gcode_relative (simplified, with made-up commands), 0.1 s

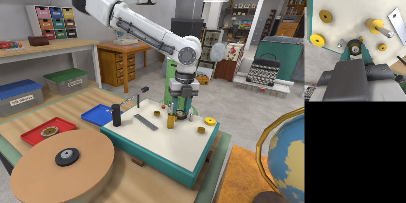R 519 369 896, 0 0 -100, 73 -68 0, 36. Base. Camera 981 618 1208, -67 -57 -47, -66 75 4

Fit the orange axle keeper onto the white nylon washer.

G91 G1 X0.1 Y0.0 Z6.5
